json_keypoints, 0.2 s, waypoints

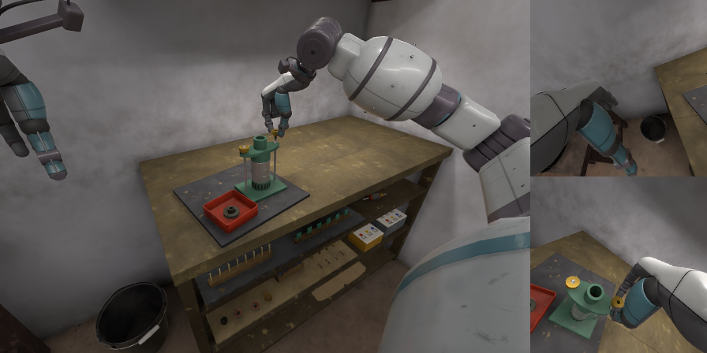R 608 -605 209, 0 0 -100, 96 -28 0, 11, tips 22 36 153, 23 81 154, 9 56 79. L 721 -109 282, 0 0 -100, -100 0 0, 119, tips 22 14 152, 30 -130 154, 6 -130 154. Camera 234 -71 449, 52 -67 -53, -79 -61 0
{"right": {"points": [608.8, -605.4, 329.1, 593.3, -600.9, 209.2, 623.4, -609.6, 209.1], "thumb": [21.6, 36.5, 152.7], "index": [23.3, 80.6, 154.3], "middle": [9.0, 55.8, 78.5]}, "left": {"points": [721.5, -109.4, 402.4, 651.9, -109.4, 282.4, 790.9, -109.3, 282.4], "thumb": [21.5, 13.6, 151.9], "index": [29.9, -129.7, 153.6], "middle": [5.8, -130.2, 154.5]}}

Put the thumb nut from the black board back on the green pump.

{"right": {"points": [610.0, -607.0, 325.1, 599.9, -604.0, 205.2, 619.2, -609.5, 205.1], "thumb": [22.5, 49.3, 149.4], "index": [25.2, 67.7, 151.0]}, "left": {"points": [721.4, -109.1, 402.5, 651.9, -109.2, 282.5, 790.9, -109.1, 282.5]}}
